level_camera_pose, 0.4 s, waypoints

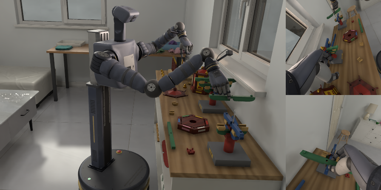R 414 410 1120, 42 91 -1, -2 0 -100, 6, tips 15 30 124, 16 58 126, 7 45 63, -10 42 56, -22 41 51. L 306 365 1789, 0 100 1, -48 -1 88, 20, tips 15 -23 124, 15 -71 125, 6 -44 74, -10 -40 66, -21 -39 60. Base. Camera 694, 1 35 94, 100 -3 0
R604602530542591499498500400006t500500500i500500500m500500500r500500500l500500500 L576591697500600501452499588020t500500500i500500500m500500500r500500500l500500500 B500500500

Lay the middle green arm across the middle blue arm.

R602602511544590499498500400000t501514496i502486495r500499501 Ll501500499
